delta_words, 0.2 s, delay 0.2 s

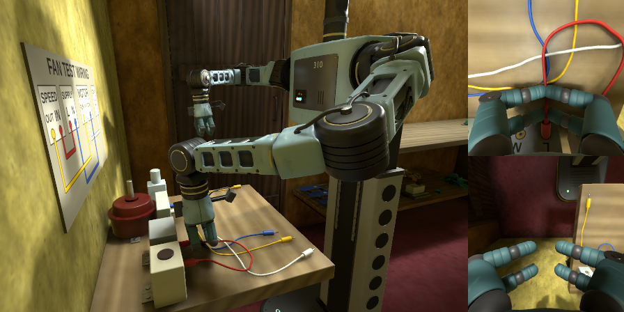R -117 201 990, 6 100 2, 33 0 -95, 22, tips 19 -19 109, 19 19 109, -19 19 109, -19 -19 109. L -83 362 513, 5 100 1, 33 0 -95, 0, tips 19 5 108, 19 -6 109, -19 -8 108, -19 9 108. Base. Camera 376, -1 27 96, 100 2 0

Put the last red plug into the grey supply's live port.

R right 0 tipaway 0 open 1t500500501i500500500m500500500r500500500 L left 1 tipaway 0 open 22t500514501i500488500m500488501r500511501 B500500500
